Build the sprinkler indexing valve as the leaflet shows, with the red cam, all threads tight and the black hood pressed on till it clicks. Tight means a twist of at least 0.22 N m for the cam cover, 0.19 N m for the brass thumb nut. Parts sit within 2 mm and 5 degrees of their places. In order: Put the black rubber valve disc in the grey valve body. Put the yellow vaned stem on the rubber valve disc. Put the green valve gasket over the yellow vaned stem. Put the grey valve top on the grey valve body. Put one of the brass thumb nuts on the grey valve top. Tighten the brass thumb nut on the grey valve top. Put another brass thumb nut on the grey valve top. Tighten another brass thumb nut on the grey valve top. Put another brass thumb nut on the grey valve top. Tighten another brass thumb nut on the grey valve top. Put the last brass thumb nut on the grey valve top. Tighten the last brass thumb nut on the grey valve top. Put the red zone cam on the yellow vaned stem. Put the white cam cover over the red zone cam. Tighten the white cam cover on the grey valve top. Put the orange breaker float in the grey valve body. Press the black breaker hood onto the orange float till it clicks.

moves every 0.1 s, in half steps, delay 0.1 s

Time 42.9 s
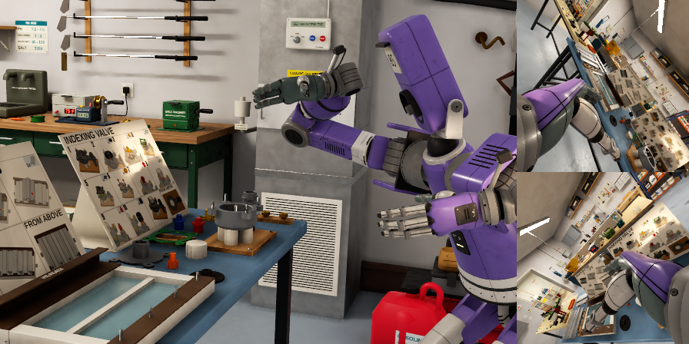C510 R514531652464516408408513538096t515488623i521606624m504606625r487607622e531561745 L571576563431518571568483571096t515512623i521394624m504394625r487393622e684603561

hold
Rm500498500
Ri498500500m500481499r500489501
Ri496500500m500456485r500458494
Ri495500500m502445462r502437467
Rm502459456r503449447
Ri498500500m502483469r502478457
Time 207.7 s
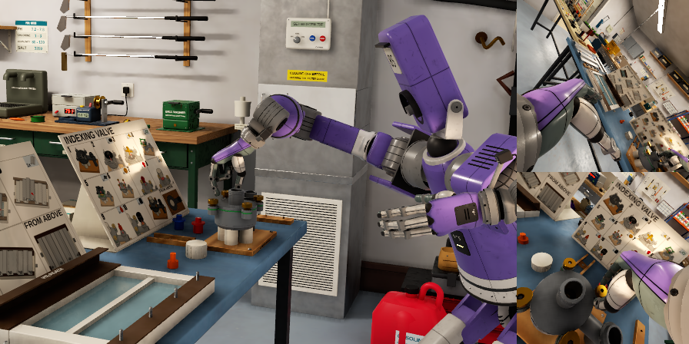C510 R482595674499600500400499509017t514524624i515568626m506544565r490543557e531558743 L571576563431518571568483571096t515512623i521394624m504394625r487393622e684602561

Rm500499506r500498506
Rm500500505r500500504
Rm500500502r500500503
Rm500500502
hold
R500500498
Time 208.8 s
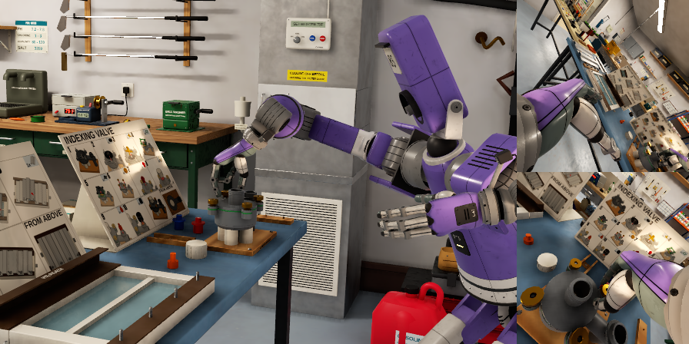C510 R485595671499600500400499509019t515524624i515572626m506544574r490540566e530557741 L571576563431518571568483571096t515512623i521394624m504394625r487393622e684602561

R521500524i500495499
R512502538i499488498
R500502543i499484498
R462500528i499479498
R425498503i501484498
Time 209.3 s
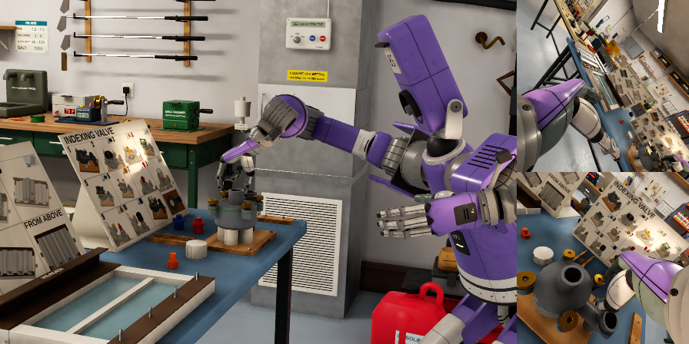C510 R487595678499600500400499509019t515523624i515572625m506544574r490540566e533558747 L571576563431518571569483571096t515512623i521394624m504394625r487393622e684602561

R434502482i500498500
R467502474i500504501e485488468
R488500464t505508500i499506501
R502500459t510512500i500504501
R538502470t515516500i500502500
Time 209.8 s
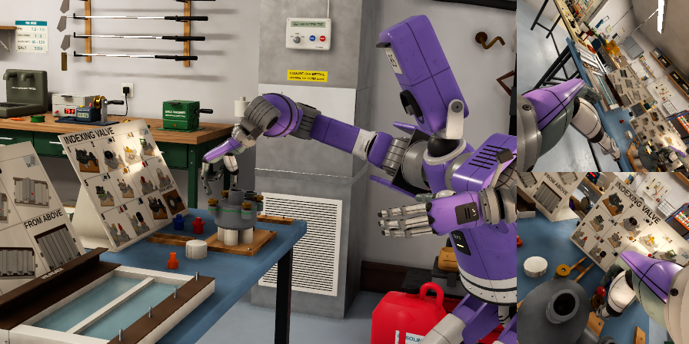C510 R477595673500600500400500509030t504511624i515568625m506544574r490540566e530557741 L571576563431518571569483571096t515512623i521394624m504394625r487393622e684602561

R571502494t513520499
R564500517t503506499
R534498529t498498500
R513502540t496495500i499492499
R499502545i498486498
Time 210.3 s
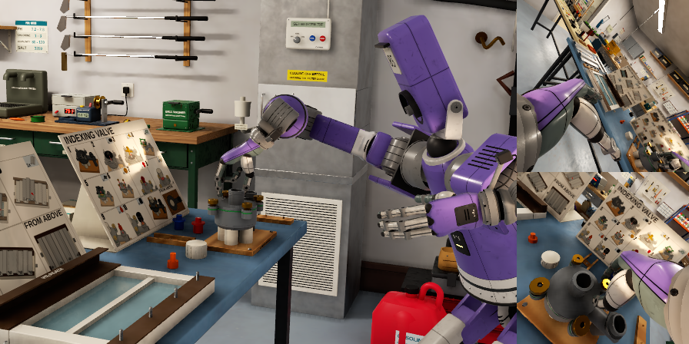C510 R487595673498600499400498508022t517526624i517583626m506544574r490540566e531557744 L570576562431518571568483571096t515512623i521394624m504394625r487393622e684602561

R462500528i499481498e504500507
R425500503i500485498
R434502482i500498500
R467502474i500503501
R488498464t506507500i500505501
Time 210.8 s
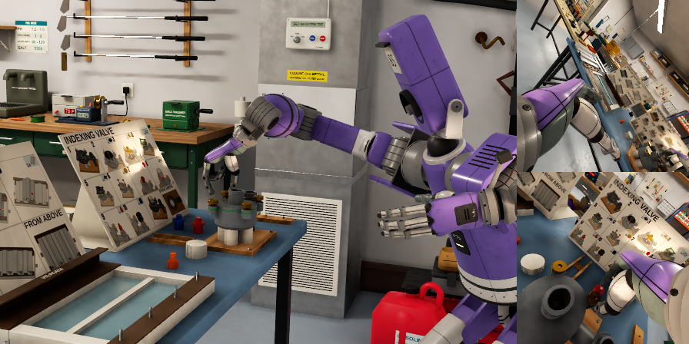C510 R477595676500600500400500509024t508515624i515566625m506544574r490540566e531558744 L571576563431518571568483571096t515512623i521394624m504394625r487393622e684602561

R502500459t510512500
R539500468t515516500
R572502493t514520499e511492515
R566502516t504507499
R534498529t498498500
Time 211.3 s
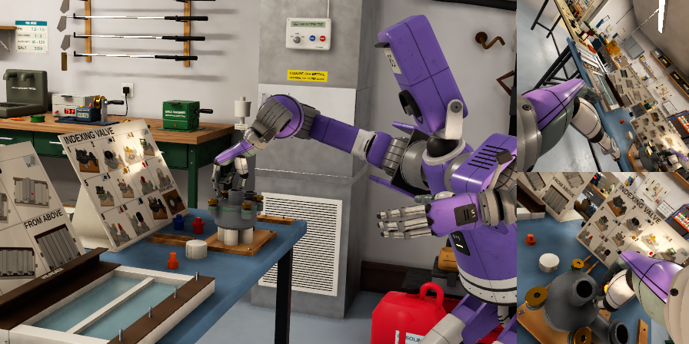C510 R486595671499600500400499509015t519528624i515573626m506544574r490540566e530557741 L571576562431518571568483571096t515512623i521394624m504394625r487393622e684602561

R513500540t496495501i499492499
R499502545i498486499
R464500528i499481498
R425500503i500485498
R432502482i500497499
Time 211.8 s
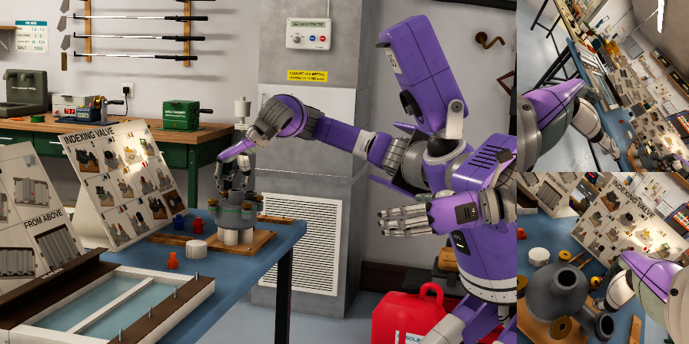C510 R483595678499600500400499509017t515524625i515567625m506544574r490540566e533558747 L571576563431518571569483571096t515512623i521394624m504394625r487393622e684602561

R467502474i500503501
R490498465t506508500i500505501e487484468
R502500459t510512500e489486471
R538500470t515516499e498492491
R572502493t513520498e508500516
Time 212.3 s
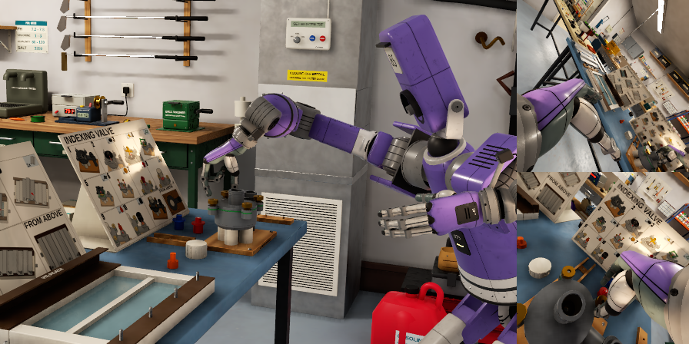C510 R478595671500600500400500509026t512515625i515569626m506544574r490540566e530557740 L571576563431518571568483571096t515512623i521394624m504394625r487393622e684602561

R566500516t503507499e516498528
R534498529t498498501e516502528
R513502540t496495501i499492499
R501502546i498486498
R465500527i499481498
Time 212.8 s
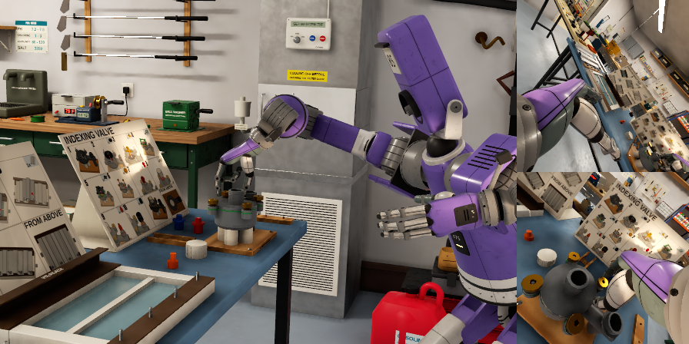C510 R487595676499600500400499509022t516525624i515581626m506544574r490540566e533557746 L570576562431518571568483571096t515512623i521394624m504394625r487393622e684602561

R426500501i501486498
R432502482i500498500
R465502473i500503501
R490498465t506508500i500505501
R502500459t511512499
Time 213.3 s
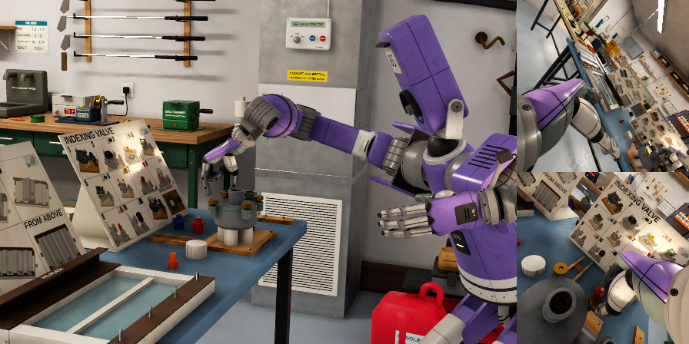C510 R477595675500600500400500509027t505513624i515568625m506544574r490540566e531558743 L571576563431518571569483571096t515512623i521394624m504394625r487393622e684602561

R538500470t515516500e500486492
R571502494t513520498
R568500518t503507499
R534500529t498498500
R512502538t496495501i499491499
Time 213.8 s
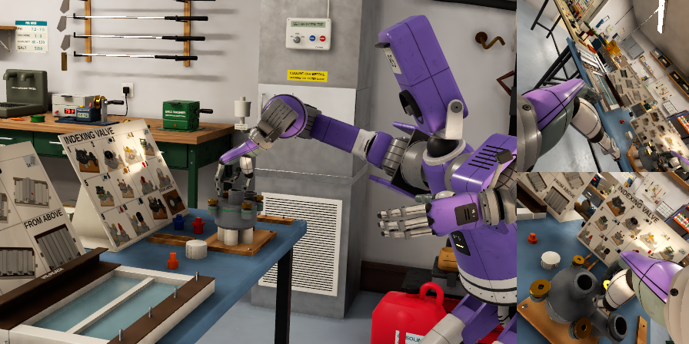C510 R487595671498600499400498508018t519529623i517580627m506544574r490540566e531557743 L571576562431518571568483571096t515512623i521394624m504394625r487393622e684602561

R499502545i498485498
R464500528i499481498
R425500503t499499500i500484497
R432502482i500498500
R465502473i500504501e485486468
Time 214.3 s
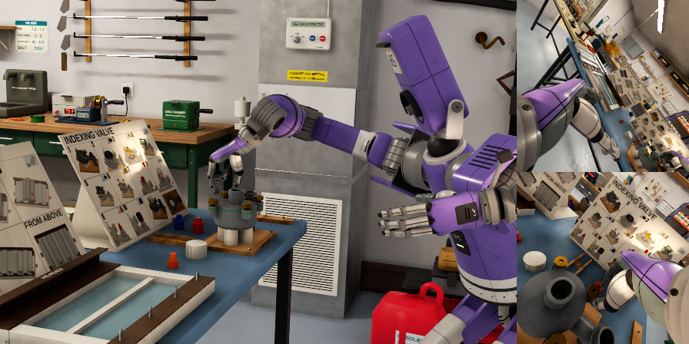C510 R478595677500600500400500509019t513520625i515564624m506544574r490540566e532559746 L571576563431518571568483571096t515512623i521394624m504394625r487393622e684602561

R488500464t505508500e487484468
R502500459t510512500e487492470
R539502468t515516500e496498491
R572500491t515520499e509496514
R564500517t504507499
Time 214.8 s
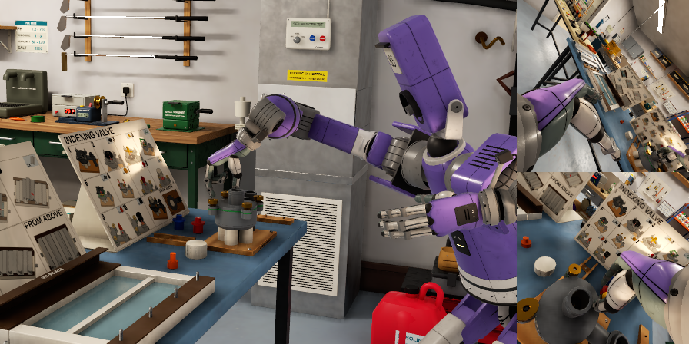C510 R482596670500600500400500509017t516524624i515569625m506544574r490540566e529557740 L571576562431518571568483571096t515512623i521394624m504394625r487393622e684602561

R534498529t498498500
R513502540
R499502545t497496500i499486498
R464500528t498498500i499481498
R427500503i500485497
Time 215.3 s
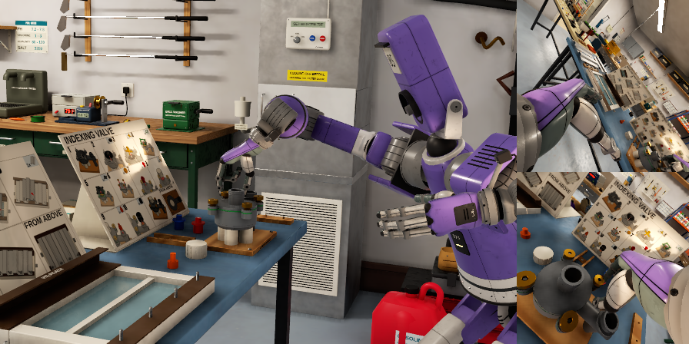C510 R487595678499600500400499509019t516525624i515573626m506544574r490540566e533558747 L571576563431518571569483571096t515512623i521394624m504394625r487393622e684602561

R432502482i499497499
R465502473i500503501e485492470
R490500465t506507500i500505502e486486466
R499500461t511512500
R521500474t516515500
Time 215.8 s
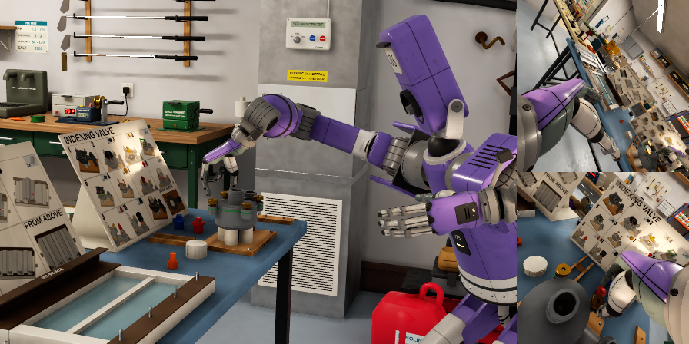C510 R477596673500600500400500509030t503511624i515569626m506544574r490540566e530557741 L571576563431518571569483571096t515512623i521394624m504394625r487393622e684602561

R539502501t515520499
R532500520t506511499
R511498521t498500500
R500500510t495495501
hold
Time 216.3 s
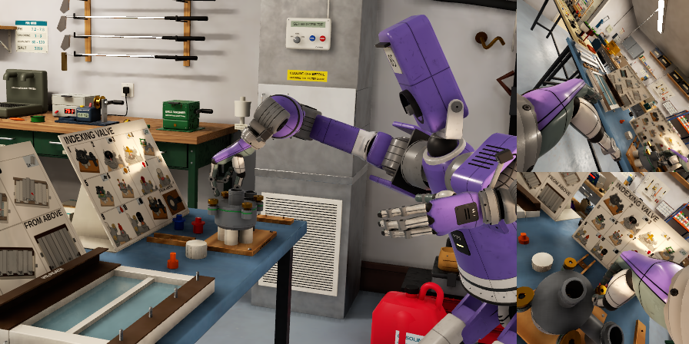C510 R482595674499600500400499509014t519528624i515569626m506544574r490540566e531558743 L571576563431518571568483571096t515512623i521394624m504394625r487393622e684602561

Rt497497500
hold
R500500498
R498500489
R502500482
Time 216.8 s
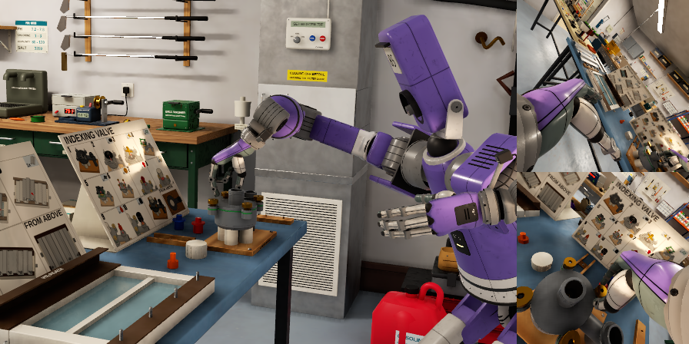C510 R482596674499600500400499509018t515524624i515569626m506544574r490540566e531558743 L571576563431518571568483571096t515512623i521394624m504394625r487393622e684602561

R521500482
R537500492
R533500508
R521500524i500495499
R512502538i499489498e517504531
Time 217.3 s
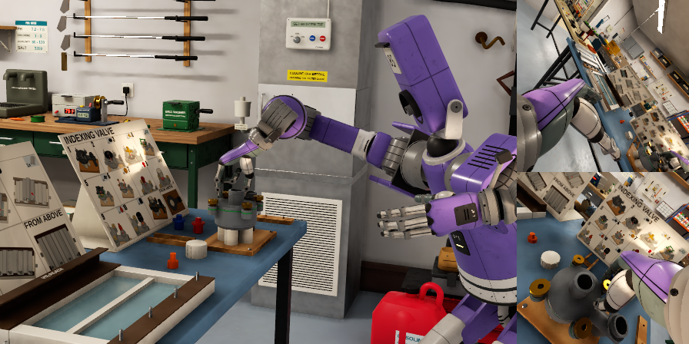C510 R487596671499600499400499509024t515524624i516580627m506544574r490540566e531557743 L570576562431518571568483571096t515512623i521394624m504394625r487393622e684602561

R501502546i499484498e519502531
R464500528i499479497
R425498503i501484497
R432502482i500499500
R465502473i500505501
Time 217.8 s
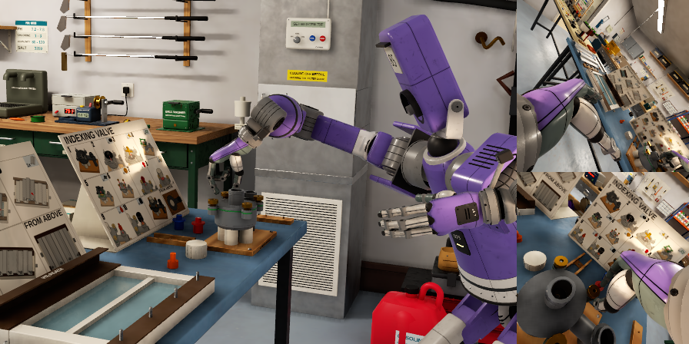C510 R478596677500600500400500509018t513520624i515563624m506544574r490540566e532558746 L571576563431518571568483571096t515512623i521394624m504394625r487393622e684602561

R490500465t506508500i500506502
R502500459t511512500
R538500470t515516500
R571502494t514520499e511492515
R564502517t503506499
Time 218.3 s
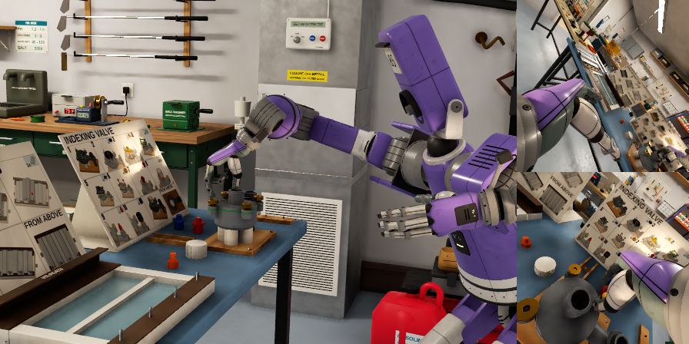C510 R482596670499600500400499509017t517525624i515570626m506544574r490540566e529557740 L570576562431518571568483571096t515512623i521394624m504394625r487393622e684602561

R534500529t498498500
R513502538t496495501
R499502545i499486498
R462500530t498498500i499480497
R425498503i500483497
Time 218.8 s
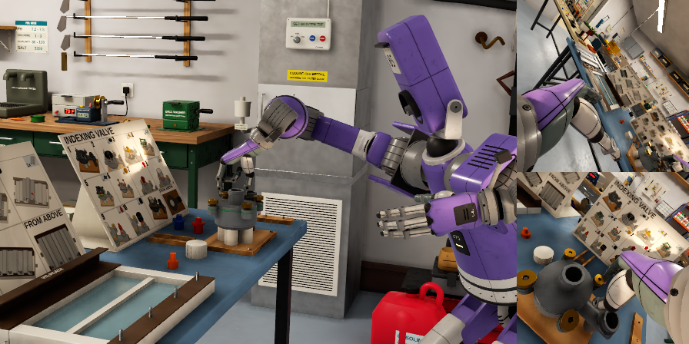C510 R487596678499600500400499509020t516524625i516573626m506544574r490540566e533558747 L571576563431518571569483571096t515512623i521394624m504394625r487393622e684602561

R432502482i499497500
R467502474i499504501e487486470
R490500465t506508500e487484468
R502500459t511512500e487492470
R538502470t515516500e496498491
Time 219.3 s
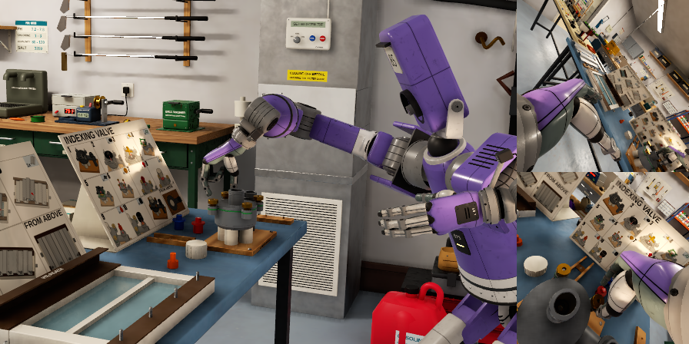C510 R477596673500600500400500509030t504511624i515569625m506544574r490540566e530557741 L571576563431518571569483571096t515512623i521394624m504394625r487393622e684602561

R571502494t512519498i500501500e510496517
R564498517t502506499
R534498529t498498500
R513502540t496495501i499491499
R499502545i499485499
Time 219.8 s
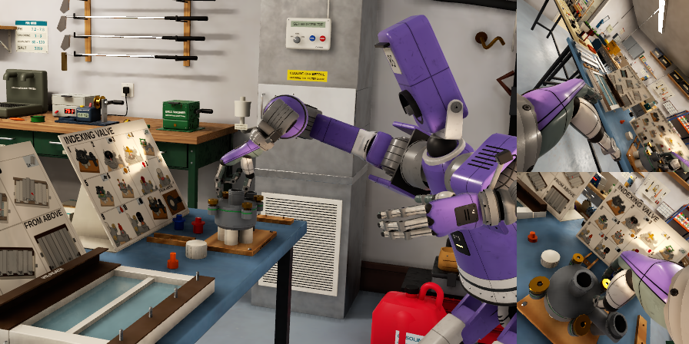C510 R488596673498600500400499508022t517527624i516584626m506544574r490540566e532557744 L570576562431518571568483571096t515512623i521394624m504394625r487393622e684602561

R463500526i500480498
R426498501i501485498
R434500482i500499500
R465502473i500504501
R488500464t505508500
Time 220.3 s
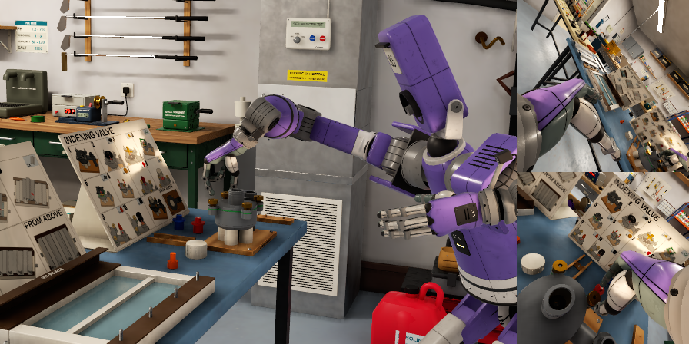C510 R477596676500600500400500509025t508515625i515565625m506544574r490540566e531559744 L571576563431518571568483571096t515512623i521394624m504394625r487393622e684602561

R502500459t510512499i499503500e489486471
R538500470t515517500e500486492
R571502494t514520498e511492515
R568502518t504507499
R536498529t498498500
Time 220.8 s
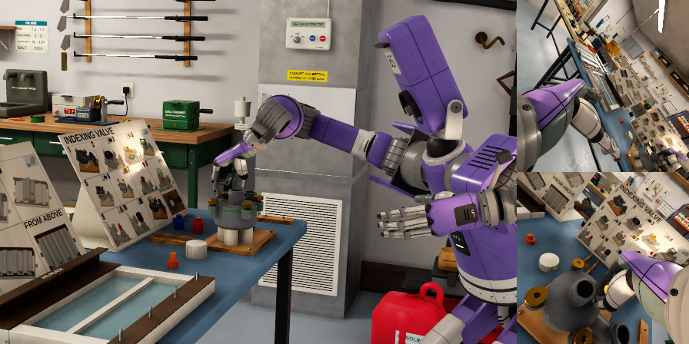C510 R486596670499600500400499509015t519528624i515573626m506544574r490540566e530556741 L571576562431518571568483571096t515512623i521394624m504394625r487393622e684602561

R513502540t496495501i500491499
R500502543i499485499
R463500526i500481498
R426498501t499499500i501485498
R434502482i500498500
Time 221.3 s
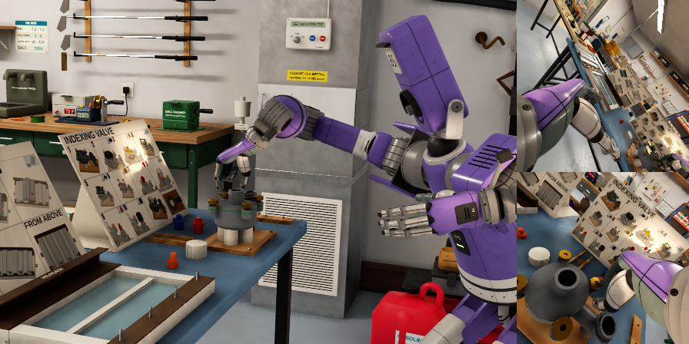C510 R483596678499600500400499509016t516524624i515567625m506544574r490540566e533559747 L571576563431518571569483571096t515512623i521394624m504394625r487393622e684602561

R465502473i500503501
R490500467t506508500i500505501
R502500459t510513500e489486471
R538500470t514517500
R572500493t514521499
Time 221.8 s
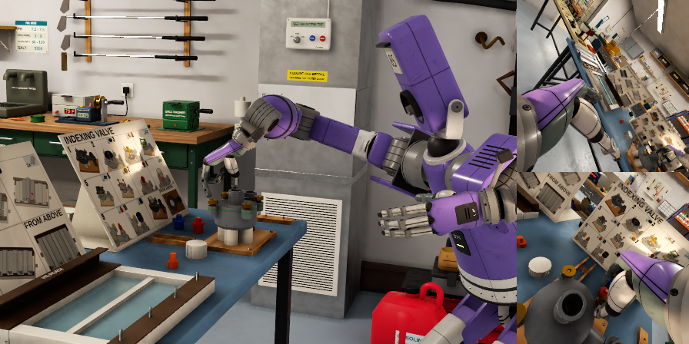C510 R478596671500600500400500509026t512515625i515569625m506544574r490540566e529557740 L571576563431518571568483571096t515512623i521394624m504394625r487393622e684602561

R568500518t503507499
R534498529t498498500
R513502540t496495501
R499502545i498486498
R464502530i498481498
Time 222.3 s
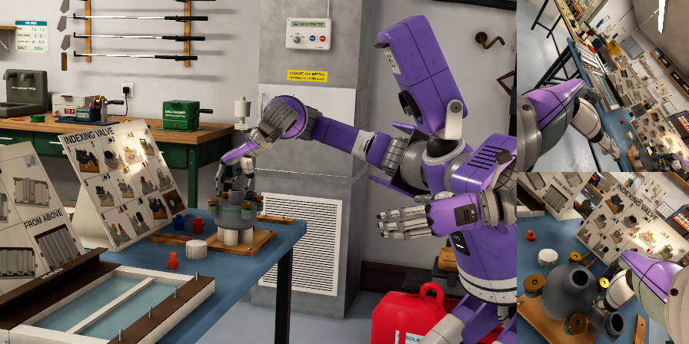C510 R487596675499600500400499509023t516525625i516583626m506544574r490540566e532558745 L570576562431518571568483571096t515512623i521394624m504394625r487393622e684602561

R427500503t499499500i500484498e488498481
R432502482i500497500e483488467
R467502474i500503501e485492470
R488498464t506508499i500505501e484492465
R499500461t511512499
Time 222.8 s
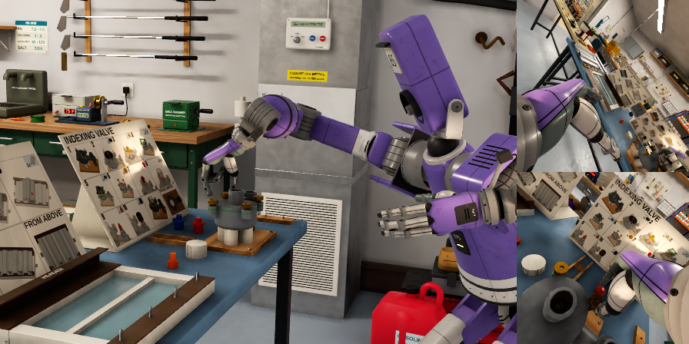C510 R477596675500600500400500509027t504514624i515567625m506544574r490540566e531558743 L571576563431518571569483571096t515512623i521394624m504394625r487393622e684602561

R521500474t517515500
R541498493t521519500
R531500516t512517498
R511500521t500501500
R501500513t495495501
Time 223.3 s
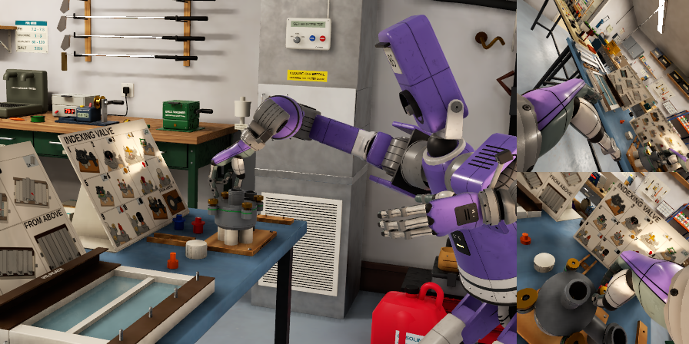C510 R482596673499600500400499509011t522531623i515570626m506544574r490540566e530557742 L571576563431518571568483571096t515512623i521394624m504394625r487393622e684602561

Rt493493501
hold
hold
R500500500500472500500
R500500500500444500500
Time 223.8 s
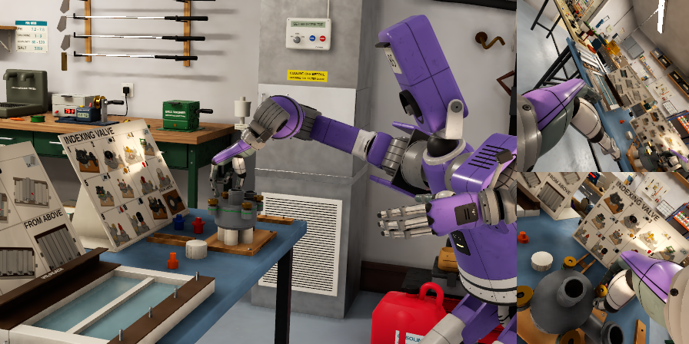C510 R482596674499600500400499508018t515524624i515570626m506544574r490540566e531558744 L571576563431518571568483571096t515512623i521394624m504394625r487393622e684602561

R500500502500432500500e523514541
R500500502500436500500
R498500501500460500500
hold
hold
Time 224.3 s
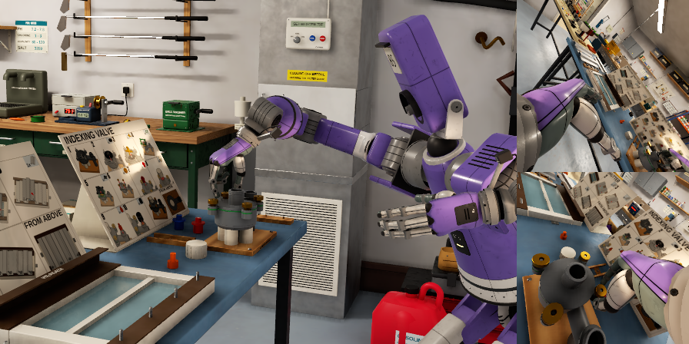C510 R482596674499600500408500461018t515524624i515570626m506544574r490540566e536561752 L571576563431518571568483571096t515512623i521394624m504394625r487393622e684602561

hold
R502500499
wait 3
Rt500506500i500494500
hold
Ri500494500
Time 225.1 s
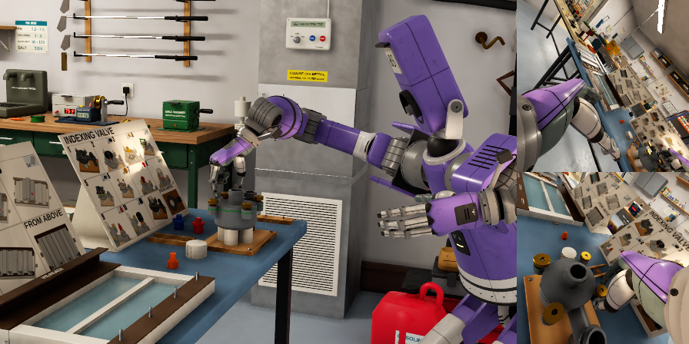C510 R482596674500600500408500461017t515525624i515569626m506544574r490540566e536561752 L571576563431518571568483571096t515512623i521394624m504394625r487393622e684602561

Rt500505500i500498500
Rt501507498i501490497
Rt502523492i504475490m500500497r500501498
Rt504536482i507462480r500500497
Rt505540480i509460478m500500497
Rm500500497r500500497
Rm500500497r500500497
